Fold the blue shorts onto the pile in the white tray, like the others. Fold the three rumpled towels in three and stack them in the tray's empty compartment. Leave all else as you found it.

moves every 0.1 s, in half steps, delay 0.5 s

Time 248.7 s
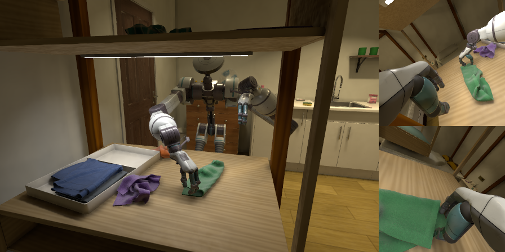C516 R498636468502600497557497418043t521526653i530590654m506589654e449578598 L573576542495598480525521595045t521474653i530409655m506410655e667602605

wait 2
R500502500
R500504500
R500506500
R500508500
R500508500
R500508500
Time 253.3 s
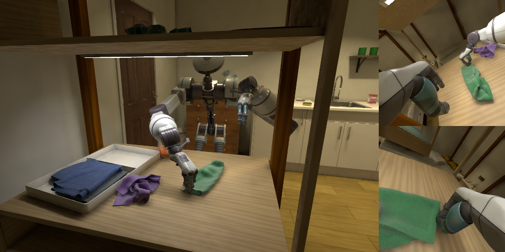C516 R497638468502600497556496418000t520551653i530560654m507559653e450579597 L573576542495598480525521595045t521474653i530409655m506410655e667602605

R503492500
R507482502501500501500
R510474502501500501500
R510470502501500501500
R508466503501500501500
R508466503
R507466502504500502500
R510466502
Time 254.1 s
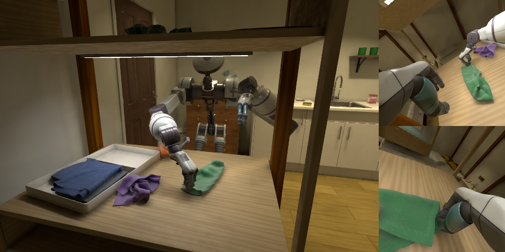C516 R498636468502600497556497418000t520551653i530560654m507559653e450578597 L573576542495598480525521595045t521474653i530409655m506410655e667602605

R513466502501500501500
R510468505
R513460505497500503500e489474500
R515456505494500503500
R517452506493500501500t502510497i499497498m499502500
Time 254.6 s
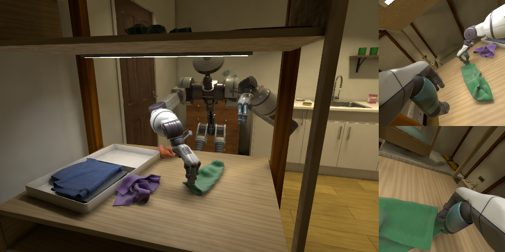C516 R500627469500600500556499417000t520551653i530560654m507559653e450572596 L573576542495598480525521595045t521474653i530409655m506410655e667602605

R515454508493500501500
R517452506493500501500t503513496i499494497m499501499
R520454506493500501500t504521492i499486494m500496498
R520456506493500501500t503517493i500488495m500497498
R517454506491500502500t502509496i500493497m500499500
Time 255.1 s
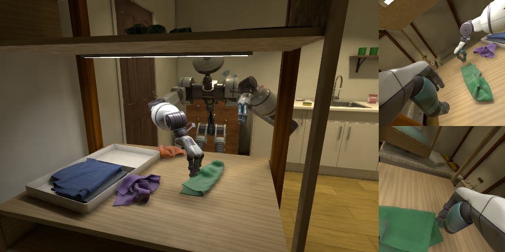C516 R504616470499600497556498417000t520551653i530561654m507559653e447567596 L573576542495598480525521595045t521474653i530409655m506410655e667602605

R517454506491500502500t501503498i500497498m499502500
R517454506493500501500t500499499i500500499m499503501e492472500
R518456508493500501500t500499500
R517454506493500501500i500499500
R517454506494500503500i500499500
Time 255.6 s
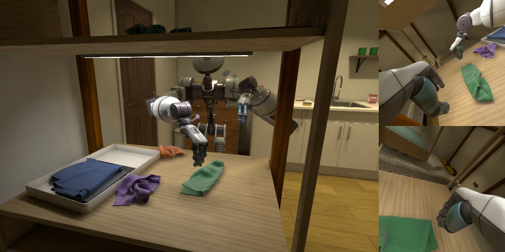C516 R508605471497600491556494418000t520553652i530564655m506561653e444564597 L573576542495598480525521595045t521474653i530409655m506410655e667602605

R518454505494500503500
R520454506491500502500
R518454508491500502500m501499500
R517454506493500501500t501501500i499499500
R515456505493500501500
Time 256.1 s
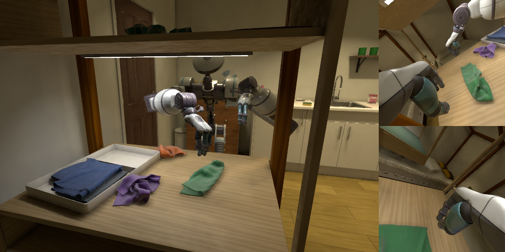C516 R513593472496599484556489418000t520551652i531565654m505564654e442558598 L573576542495598480525521595045t521474653i530409655m506410655e667602605

R511472503t501502500
Re497490503
R500502500
Ri500498499
hold
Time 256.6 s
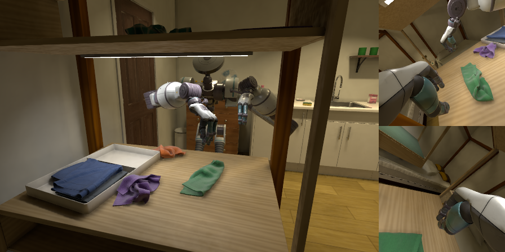C516 R517581473494597477557485419000t520550652i531565655m506564654e441553598 L573576542495598480525521595045t521474653i530409655m506410655e667602605

hold
B502498501
B508492503
B517483505
B525475507
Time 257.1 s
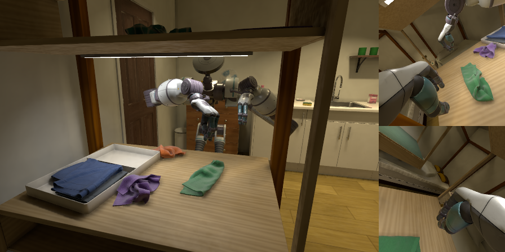C516 R518577474493597475557483419000t520551652i530565655m506564654e441551598 L573576542495598480525521595045t521474653i530409655m506410655e667602605

B530471509
B531471509
B527474508
B521480507
B512488505
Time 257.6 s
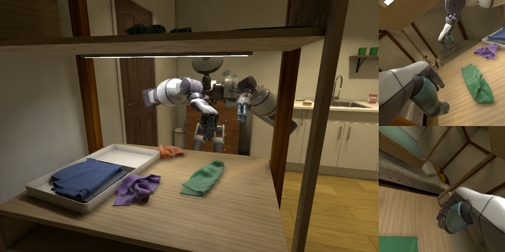C516 R517577471493597475558483420000t520551652i531565655m506564654e438551595 L570576540494598479524521595045t521474653i530409655m506410655e664602604

hold
hold
hold
hold
hold
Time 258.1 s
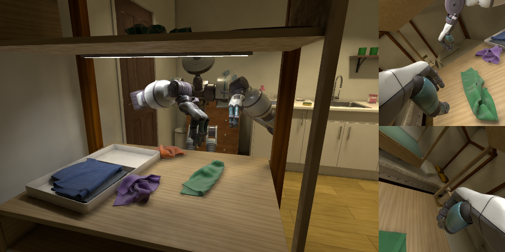C516 R506578458495597475560483422000t520551652i531565655m506564654e424551579 L557576529496598480521521596045t521474653i530409655m506410655e649602596

hold
hold
hold
hold
hold
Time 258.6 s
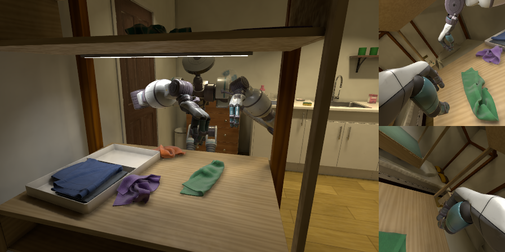C516 R507577459494597475560483422000t520551652i531565655m506564654e425551580 L558576530495598480521521596045t521474653i530409655m506410655e649602596

R477504513503504497500 L479512484501504499500t500498500i500502500m500502500
R452508528504508496500t501494501i500506501m500507501 L459522470504508499500t500495500i500506500m500505500
R436512534506510495500t501478502i501517502m499520502 L446528462504512499500t500492500i500509500m500508500
R438512536506510495500t502473502i500533501m500533501 L446528462503512497500t500490500i500506500m500505500
R443510536507510496500t501471500i499527500m500525500e444504527 L452528463503510497500t500496500i500506500m500506500
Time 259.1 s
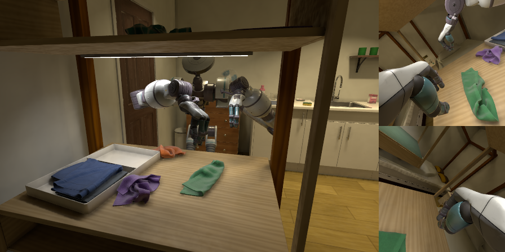C516 R507577459494597475560483422000t520551652i531565655m506564654e424551580 L558576530495598480521521596045t521474653i530409655m506410655e649602596

R446508536507508496500i499519498m500516499e446500528 L452526463503510500500t500497500i500505500m500505500
R445510535507508496500m500508499 L451526464503510500500t500498499i500503499m500502499
R442510534506510495500 L451528464504510499500t501489498i500507498m500503499
R440512536506510495500 L449530463504510499500t500498500i501500500m500501500
R442510534507510496500 L449528463503512500500t500498500i500502500m500501500
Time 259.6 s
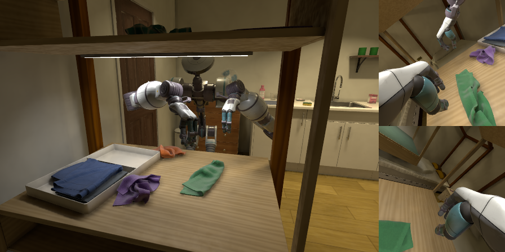C516 R494580467496598479553484417040t521528655i531589656m506589656e413554585 L547582522496599483529517594028t521465653i530418655m506417655e642605590

R443510536507510496500e453504535 L451528464501512499500t501493498i500505499m500504499
R445512535507510496500e453502538 L452526463501510499500t500502500i500498500m500500501
R442510534506508495500e455502536 L452526463503510500500t499504501m500499501
R442512534509508495500 L451528464504510499500t499506502
R446512533507510496500 L452530463503512497500i500499501m500499500
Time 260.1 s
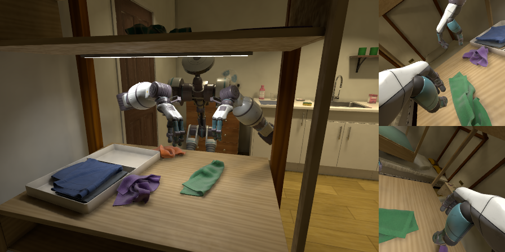C516 R479582476499599484545486412066t521515654i530601654m506601655e399556593 L534589512495599488538513592016t522459652i530424654m506422654e630608583

R455512528506510497500 L458528463501516499500
R470512517504506499500 L467532465501522499500
R483510508504506499500 L474534466501528499500
R490510501503506500500 L479536465500530500500
R490512501504506502500 L480536467500532500500
